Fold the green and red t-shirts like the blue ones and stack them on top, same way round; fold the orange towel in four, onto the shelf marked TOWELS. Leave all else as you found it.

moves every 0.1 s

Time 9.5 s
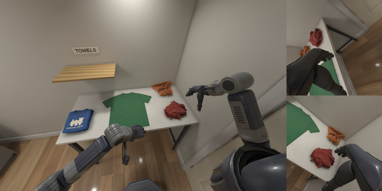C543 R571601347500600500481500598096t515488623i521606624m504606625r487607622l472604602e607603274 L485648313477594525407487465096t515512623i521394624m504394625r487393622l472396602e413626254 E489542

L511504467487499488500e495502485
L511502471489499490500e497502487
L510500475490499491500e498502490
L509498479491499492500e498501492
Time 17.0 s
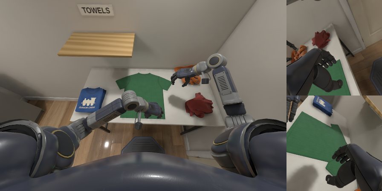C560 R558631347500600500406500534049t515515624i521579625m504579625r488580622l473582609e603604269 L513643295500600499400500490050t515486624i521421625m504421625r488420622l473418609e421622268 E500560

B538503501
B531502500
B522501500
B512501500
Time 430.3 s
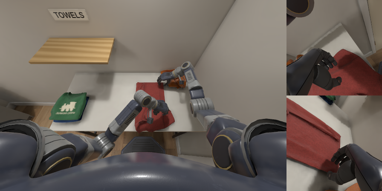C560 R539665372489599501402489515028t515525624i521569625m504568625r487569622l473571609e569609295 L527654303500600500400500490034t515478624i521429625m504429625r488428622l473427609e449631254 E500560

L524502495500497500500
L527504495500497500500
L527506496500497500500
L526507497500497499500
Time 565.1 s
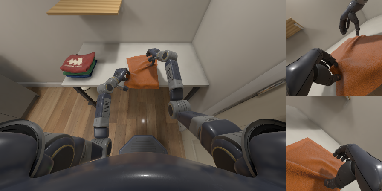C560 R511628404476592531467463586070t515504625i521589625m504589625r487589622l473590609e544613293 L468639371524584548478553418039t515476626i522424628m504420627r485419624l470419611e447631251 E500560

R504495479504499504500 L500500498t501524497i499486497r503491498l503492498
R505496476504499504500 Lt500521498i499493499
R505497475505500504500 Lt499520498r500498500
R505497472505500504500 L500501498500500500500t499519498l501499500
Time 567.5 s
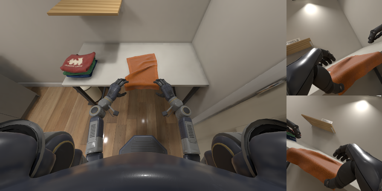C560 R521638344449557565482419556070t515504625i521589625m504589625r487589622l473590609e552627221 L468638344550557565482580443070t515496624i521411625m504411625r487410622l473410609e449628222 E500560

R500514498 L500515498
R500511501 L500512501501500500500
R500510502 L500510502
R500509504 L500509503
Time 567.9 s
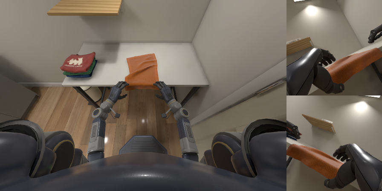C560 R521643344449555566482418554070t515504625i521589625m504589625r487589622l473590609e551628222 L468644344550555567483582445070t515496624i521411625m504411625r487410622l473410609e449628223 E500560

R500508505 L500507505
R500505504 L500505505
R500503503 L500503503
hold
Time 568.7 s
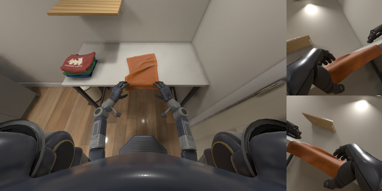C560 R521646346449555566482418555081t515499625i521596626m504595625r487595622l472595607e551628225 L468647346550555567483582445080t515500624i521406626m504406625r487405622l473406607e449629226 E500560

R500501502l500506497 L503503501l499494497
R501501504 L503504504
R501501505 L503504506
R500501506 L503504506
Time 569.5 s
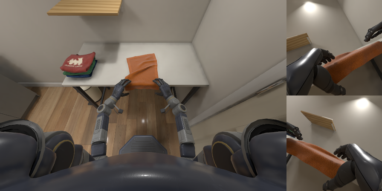C560 R521648354449555566482418555088t515495625i521598625m504598625r487599622l473596607e551630231 L470650354550555567483582445088t515505624i521402626m504402625r487401622l473405607e448630232 E500560

R499500515 L501500515
R500499513 L501499513
R500498511 L500497512
R501497508 L500496508
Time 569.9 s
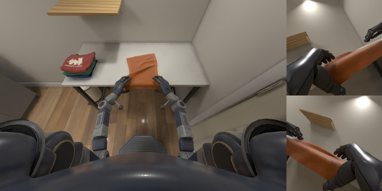C560 R521648360449555566482418555088t515495625i521598625m504598625r487599622l473596607e551631237 L470649360550555567483582445088t515505624i521402626m504402625r487401622l473405607e447631238 E500560

R500496505 L500496505
R500495502 L500493501
R500493499 L500490499
R500491498 L500489497
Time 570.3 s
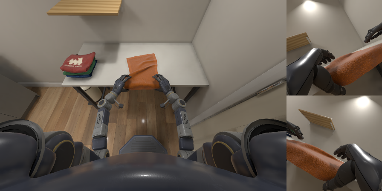C560 R521645361449555566482418555088t515495625i521598625m504598625r487599622l473596607e551631238 L471646360550555567483582445088t515505624i521402626m504402625r487401622l473405607e447631238 E500560

R500492497 L500490496
R500492495 L500491495
R500492493 L500492493
R500492493 L500492492
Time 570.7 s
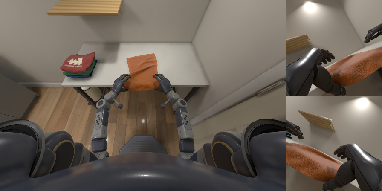C560 R521642359449555566482418555088t515495625i521598625m504598625r487599622l473596607e551631236 L471643358550555567483582445088t515505624i521402626m504402625r487401622l473405607e448631236 E500560

R500491493 L500491492
R500491493 L500492493
R500492494 L500492494
R500493496 L500492494
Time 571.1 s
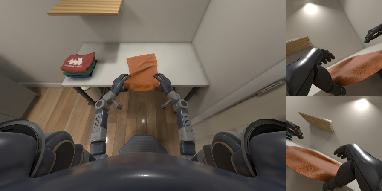C560 R521639356449555566482418555088t515495625i521598625m504598625r487599622l473596607e551630234 L471639356550555567483582445088t515505624i521402626m504402625r487401622l473405607e448630233 E500560

R500494497 L500493495
R500495497 L500494497
L500496498
hold
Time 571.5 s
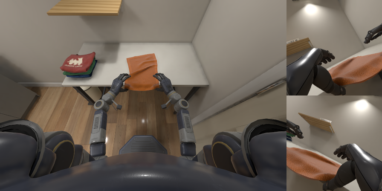C560 R521637356449555566482418555088t515495625i521598625m504598625r487599622l473596607e551630233 L471637355550555567483582445088t515505624i521402626m504402625r487401622l473405607e448630232 E500560

R500499499
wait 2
R501501499t500504500i500495500m500496500r501496500l499495502 L500500499t500495500i500504500m500504500r500503500l500505502
R501502498i500494500m500495500r501495500 L501502498t500494500m500505500r500504500l500506502
R501503497t500504500i500494500m500495500r500495500l499494502 L500503498t500494500i500504500m500505500r500504500l500506502
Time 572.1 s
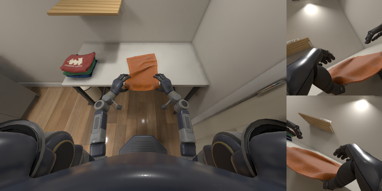C560 R521638355449555566482418555080t515498625i521593625m504594625r488595622l473589609e551630233 L471638354550555567483582445079t515500624i521406626m504406625r487404622l473412609e448630232 E500560

Rt500504500i500494500m500495500r500495500l500496500 L500502498t500494500i500504500m500505500r500504500l500504500
R500502498t500504500i500494500m500495500r500495500l500498500 L499501498t500494500i500504500m500505500r500504500
R500502498t500504500i500494500m500495500r500495500l499500499 L499502497t500494500i500504500m500505500r500504500l499499499
R501502497t500503500i500494500m500495500r500495500l499502499 L499502497t500495500i500504500m500505500r500504500l499498499
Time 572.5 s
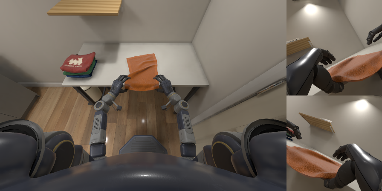C560 R521639355449555566482418555069t515503625i521586625m504589625r488589622l473582611e551630232 L470639354550555567483582445068t515493624i521410626m504412625r487409622l474417611e448630231 E500560

R501502497t500503500i500494500m500495500r500495500l499503498 L500502498t500495500i500504500m500505500r500505500l499497498
R501502498t500503500i500494500m500495500r500495500l499504498 L500502498t500495500i500504500m500505500l499497498
R500502498t500503500i500495500m500495500r500495500l499508498 L500502497t500495500i500504500m500505500r500505500l499492498
R500502497t500504500i500495500m500495500r500495500 L499502497t500496500i500504500m500505500r500505500
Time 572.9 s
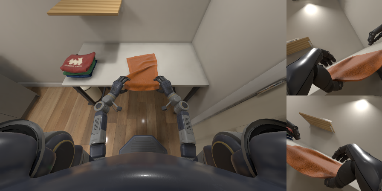C560 R522640354449555566482418555059t515506625i521579625m504583625r488583622l473586610e551630231 L470640353550555567483582445057t515488624i521415626m504418625r487415622l473415610e448630231 E500560

R501502497t500504500i500495500m500495500r500495500 L499502498t500496500i500505500m500505500r500505500l499493498
R501502498t500504500i500495500m500495500r500495500l500503499 L499502498t500496500i500505500m500505500r500505500
R501502498t500504500i500495500m500495500r500495500 L500502498t500496500i500505500m500505500r500505500
R500502498t500504500i500496500m500495500r500495500 L500502498t500497500i500505500m500505500r500505500
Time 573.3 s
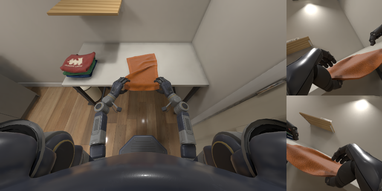C560 R522641353449555566482418555048t515511625i521573625m504576625r488577622l473590609e551630231 L470641352550555567483582445046t515483624i521421626m504424625r487421622l473411609e448630230 E500560

R500502498t500504500i500496500m500495500r500495500 L499502498t500497500i500505500m500505500r500505500
R500501497t500504500i500496500m500495500r500495500 L499501498t500497500i500505500m500505500r500505500
R501501497t500505500i500496500m500495500r500495500 L499501498t500497500i500506500m500505500r500505500
R501501498t500505500i500496500m500495500r500495500 L500501498t500497500i500505500m500505500r500505500
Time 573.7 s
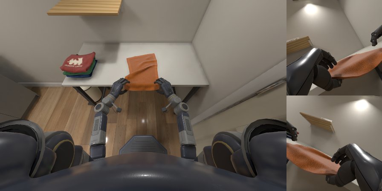C560 R522642353449555566482418555038t515516625i521568625m504570625r488571622l473590609e551630230 L470642352550555567483582445036t515480624i521428626m504430625r487427622l473411609e449630230 E500560

R501502499t500505500i500496500m500495500r500495500 L500502498t500497500i500506500m500505500r500506500
R501502498t500505500i500496500m500495500r500495500 L500502498t500497500i500506500m500505500r500506500
R501501498t500505500i500496500m500495500r500495500 L499502498t500497500i500506500m500505500r500506500
R501501498t500506500i500496500m500495500r500495500 L499501498t500496500i500506500m500505500r500506500
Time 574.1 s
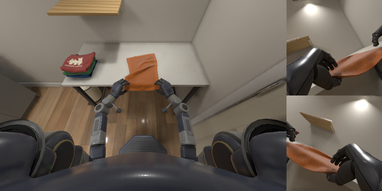C560 R523643352449555566482418555027t515522625i521563625m504564625r488565622l473590609e551630230 L469643351550555567483582445027t515477624i521435626m504436625r488434622l473411609e449630229 E500560

R500502498t500506500i500495500m500495500r500495500 L499501498t500496500i500506500m500505500r500506500
R500502498t500506500i500495500m500495500r500495500 L499501498t500496500i500506500m500505500r500506500
R500501498t500506500i500495500m500495500r500495500 L499502498t500496500i500506500m500505500r500506500
R501501498t500506500i500495500m500495500r500495500 L499502498t500496500i500506500m500505500r500506500
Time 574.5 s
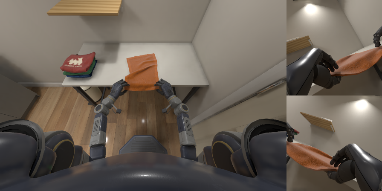C560 R523644352449555566482418555014t515529625i521558625m504558625r488559622l473590609e551630229 L469644351550555567483582445015t515472624i521442626m504442626r488441622l473411609e449630229 E500560

R501502498t500505500i500495500m500495500r500495500 L499502498t500496500i500506500m500505500r500506500
R501502498t500506500i500495500m500495500r500495500 Lt500496500i500506500m500506500r500506500
R500501498t500506500i500495500m500495500r500495500 L500501498t500496500i500507499m500506500r500506499
R500501498t500506500i500495500m500495500r500494500 Lt500496500i500507499m500506500r500506499
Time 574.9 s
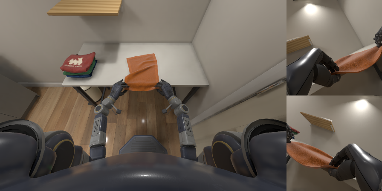C560 R523644351449555566482418554003t516534625i521552626m504553626r488554622l472590609e551629229 L469645350550555567483582445004t516468624i521449626m504449626r488448622l472411609e449630229 E500560

Rt499506500i500494499m500494500r500494499 Lt499496500m500505499r500506499
Rt499508499m500494499r500494500 Lt500495500r500504500
Rt500506498m500497499 Lt500494499
Rt501518494i499490496m500494497 Lt500495499
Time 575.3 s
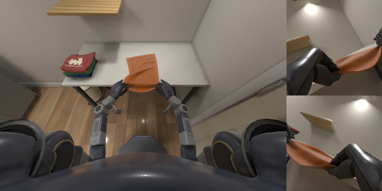C560 R523645351449555566482418555001t515534626i521551626m504550627r488547622l472590609e551629229 L469645350550555567483582445001t515467625i521451625m504452626r488453622l472411609e449630229 E500560

Rt502528489i498484493m501491495l500499500 Lt501487496i499506498m501504498
Rt503535485i498481491m501490494 Lt502477492i499512495m501507497l500499500
Lt504469486i498516492m501509495
hold
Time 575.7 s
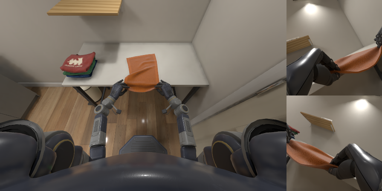C560 R523645351449555566482418555000t515536626i521551626m503551627r488546622l473586610e551629229 L469645350550555567483582445000t515464624i523453625m504452626r488453622l472410609e449630229 E500560

Li496515493m501509495
Ll500501500
Lt503472488
hold
Ll500501500
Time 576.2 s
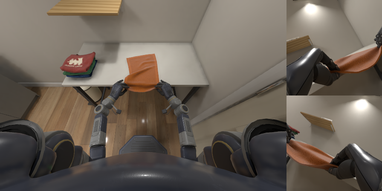C560 R523645351449555566482418555000t515536626i520551626m502551627r488546622l473586610e551629229 L469645350550555567483582445000t515464624i522453625m507452626r488453622l472412609e449630229 E500560

R501499498 L499498498l500502500
R501497496 L499496497
R501492494 L499493494499499500500
R501487490499501500500 L499488490l500501500
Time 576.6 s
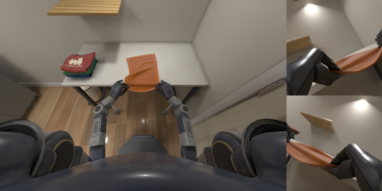C560 R523643350449555566482418555000t515536626i520551626m502551627r488546622l473586610e550629227 L469643349550556567483582445000t515464624i522453625m507452626r488453622l472414609e449629227 E500560

R501483487499502500500 L499483488499498499500l500502500
R500480486499502501500 L500479487498498499500
R500478487498502500500 L500477487498498500500
R500477488497503499500e507495485 L500477488498497502500l500501500
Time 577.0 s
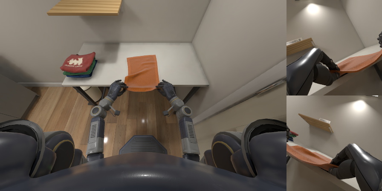C560 R524635345451557566484420557000t515536626i520551626m502551627r488546622l473586610e551627221 L468635344548557567485580442000t515464624i522453625m507452626r488453622l472416609e450627221 E500560

R499476488497503499500 L501476489498497502500l500502500
R499475489498503498500 L501475489498497501500
R500474491498503498500 L500475491498497501500
R499474494498503499500 L501475494497497502500l500501500
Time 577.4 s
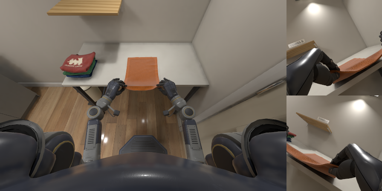C560 R523625340456561566484422561000t515536626i520551626m502551627r488546622l473586610e554625216 L468624340544560567486578439000t515464624i522453625m507452626r488453622l472418609e449625216 E500560

R500474497497503499500 L501474498497497502500
R500474500497503499500 L500474500497498501500l500501500
R500474503497502499500 L500473503497498501500l500501500
R499473504497502499500 L500473504497498501500
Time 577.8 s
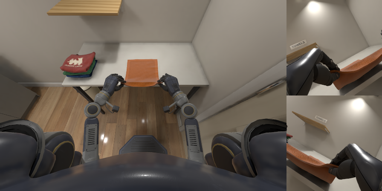C560 R523613340459564565486425565000t515536626i520551626m502551627r488546622l473586610e552626218 L468613340540565565486574435000t515464624i522453625m507452626r488453622l472419609e449627219 E500560

R500473505497502498500 L500474505497498501500l500501500
R500475506497502498500 L501475506497498501500l501502500
R500476507497502499500 L500476507498498501500
R500478508497502499500 L500477508498498501500
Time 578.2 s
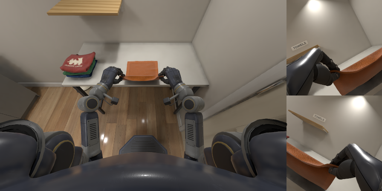C560 R523603343463568563486429569000t515536626i520551626m502551627r488546622l473586610e551629229 L468602343537568564487572431000t515464624i522453625m507452626r488453622l473421609e448630229 E500560

R500479510497501499500 L500479510497498501500l500501500
R500481513497501499500 L500481513497499501500
R500482516497501499500 L500482516497499501500l500501500
R499482519497501499500 L500483519497499501500l500501500
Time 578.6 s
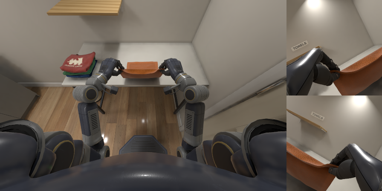C560 R524595349465572560486432572000t515536626i520551626m502551627r488546622l473587610e552631246 L468594349534571561488568428000t515464624i522453625m507452626r488453622l473421609e446631245 E500560

R500484520497501499500 L500484519497499501500
R500486519498501499500 L500486519497499501500l500501500
R500489515499501499500 L500490515l500501500
R500493509 L500493509499500501500
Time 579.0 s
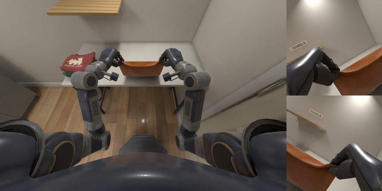C560 R523589357467574558486435575000t515536626i520551626m502551627r488546622l473587610e552630261 L468589357533574559488565425000t515464624i522453625m507452626r488453622l473423609e445630261 E500560

R500497504499500500500 L500496504l500501500
R501498501 Ll500501500
hold
Ll500501500
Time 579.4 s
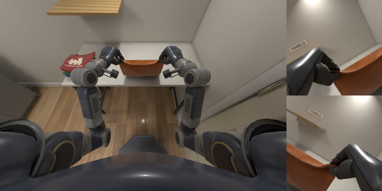C560 R523588359467575557486436575000t515536626i520551626m502551627r488546622l473587610e552629264 L468588358532575558487564424000t515464624i522453625m507452626r488453622l473424609e445629263 E500560

Ll500501500
hold
Ll500501500
L499500499l500501500
hold
Ll500501500
Ll500501500
Ll500502500
R500499499
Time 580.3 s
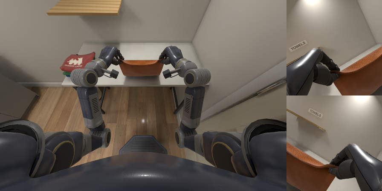C560 R523588359467575557486436575000t515536626i520551626m502551627r488546622l473587610e552629264 L468588358532575558487564425000t515464624i522453625m507452626r488453622l472426609e445629263 E500560

R500499501 L499499501
R500500505 L499500505499500500500l500502500
R500501510499501499500 L500501511498499500500
R500502515498501499500 L500502515498499501500
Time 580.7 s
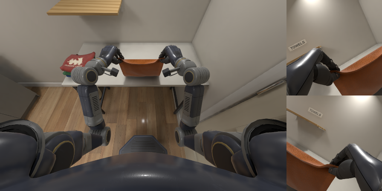C560 R523588361467575557486436576000t515536626i520551626m502551627r488546622l472588610e552628266 L468589361532575557488563423000t515464624i522453625m507452626r488453622l472428609e445628266 E500560

R500504519497501499500 L500503519498499501500l500502500
R501505522497501499500 L500504521498499501500
R500505522498501499500 L500506522497499501500
R500506521498501500500 L500507521497499501500l500502500
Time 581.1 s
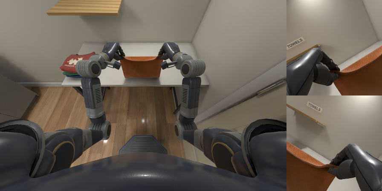C560 R523591370469578554486440579000t515536626i520551626m502551627r488546622l472588610e552626273 L468591370530578554488560421000t515464624i522453625m507452626r488453622l472430609e445626272 E500560

R500507520497501500500 L500507520498499501500t503471487
R500507519497501499500 L500507520498499501500
R500509519497501499500 L500508519497499501500l501502500
R500510519497501499500 L500510519496499501500
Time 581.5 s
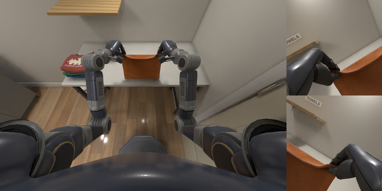C560 R523595379470581551487444582000t515536626i520551626m502551627r488546622l472588610e552623279 L468595379529581551488556418000t515464624i522453625m507452626r488453622l472432609e445623278 E500560

R501511519497501499500 L500512519496499501500
R501513519497501499500 L500513518497499501500l500501500
R501514518496501499500 L500513518497499501500l500501500
R500514517496501499500 L499514517497499501500
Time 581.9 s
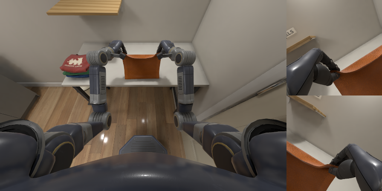C560 R523601388472584546487449585000t515536626i520551626m502551627r488546622l472588610e551621283 L468601388527584547488551415000t515464624i522453625m507452626r488453622l473433609e445621282 E500560

R500515516497501499500 L499515516497499501500l500502500
R500515516497501499500 L500516516496499501500
R501515515497501499500 L500515515496499501500
R501516515497501499500 L500516515497499501500l500502500
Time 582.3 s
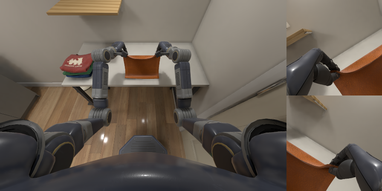C560 R523608395474587542487454588000t515536626i520551626m503551626r488546622l472588610e551619287 L468608395525587542489546412000t515464624i522453625m507452626r488453622l472435609e445619286 E500560

R500517514497501499500 L500517514497499501500
R500518513496501499500 L499517513497499501500
R500518513497501499500 L499518513497499501500l500502500
R501519512497501499500 L500519512497499501500
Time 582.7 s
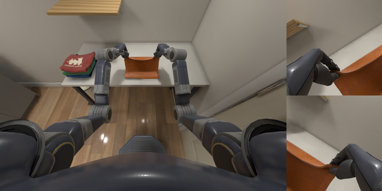C560 R523616401475589537488459590000t515536626i520551626m503551626r488546622l472588610e551616290 L468616401524589538489541410000t515464624i522453625m507452626r488453622l472437609e445616289 E500560

R501519511497501499500 L500519511496499501500
R500519510496501499500 L500519510496499501500l501502500
R500520509496501498500 L500520509497499501500
R500520508497502498500 L500520508497499501500
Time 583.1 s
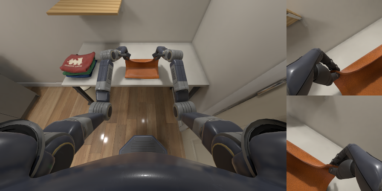C560 R523625406477592532488464593000t515536626i520551626m503551626r488546622l472588610e550614293 L468625406522592533490536407000t515464624i522453625m507452626r488453622l473439609e446614292 E500560

R500518506497502499500 L500518506497499501500l500502499
R501515505497501499500 L499515505497499501500
R501511503 L499511503498499501500
R500507501499501500500 L499507501499499501500
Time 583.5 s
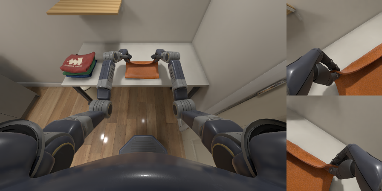C560 R523633409479593529489468594000t515536626i520551626m503551626r488546622l472588610e549612295 L468633409521593529491532406000t515464624i522453625m507452626r488453622l472441608e446612294 E500560

hold
L500500499
R501499499
hold
hold
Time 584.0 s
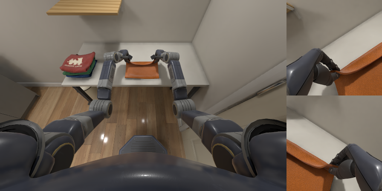C560 R523633409479593529490469594000t515536626i520551626m503551626r488546622l472588610e549612295 L468634409520594529491531405000t515464624i522453625m507452626r488453622l472441608e446612294 E500560

R501501499499500499500 L499501499499500500500
R501504499 L499504499
R500507499499500500500 L499507499499500500500
R500508500498500500500 L500508499498500501500
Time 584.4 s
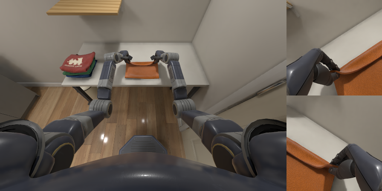C560 R523635409480594527490470595000t515537626i520551626m503551626r488546622l472588610e549612295 L468635409520594528491530405000t515464624i522453625m507452626r488453622l472441608e446612294 E500560

R501507500 L500507500498500501500
R501505500499500500500 L500505500
R501504499 L499503499499500500500
hold
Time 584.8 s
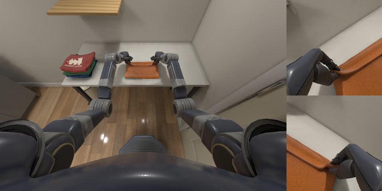C560 R523638409479594525489472595000t515537626i520551626m503551626r488546622l472588610e549612296 L468638409520595525491528404000t515464624i522453625m507452626r488453622l472441608e447612295 E500560

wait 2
Rt504532486r500501500 L500500500t503472488
Rt502521491i500491496m502498497r500504500l500498500 Lt502482493i498506497m498501498r499493501l500496501
R500499501t501500497i501509500m501512499r498519501l500493500 L500500500t501501498i500486502m498487500r499483501l499489501
R500499502499500500500t500484499i500520501m501520500r499527501l500492500 L499500501t500515500i500475501m499479500r499474500l498484501
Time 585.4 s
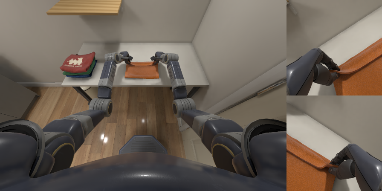C560 R523638410480595525489472595000t515538625i521552626m504554626r488551622l472584611e549611296 L468638409520595525491528404000t514463624i521449625m505448625r487447622l472437609e447611295 E500560

R500499502t500480500i500523500m501517500r499519500l500494499 L499499502t501519501i499476500m499477500l500487500
R500499502t500481501i500518499m500514500l500496499 L500499502499500500500i499482499r501488499l501492500
R500498502t500492500i500508499r501505499 L501498502t500507500i499493499r501495500
R500498502t500498500i500502500 L501498503i500499500
